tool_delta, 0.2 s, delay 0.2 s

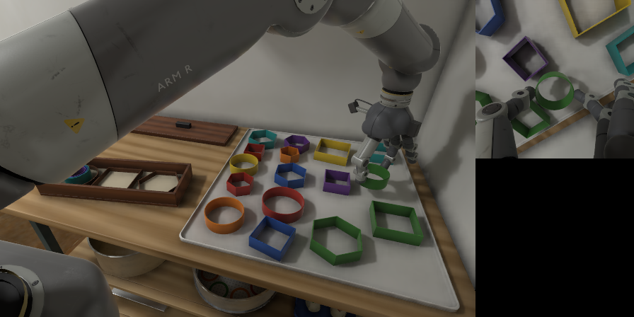R 338 387 555, 2 100 2, 85 -3 52, 72, tips 0 -49 176, 30 113 167, 0 46 178, -30 113 167. Base. Camera 458, -1 53 85, 100 2 0

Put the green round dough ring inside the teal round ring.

R546436465500500500485t500504499i500497502m500494499r500496502 B500500500
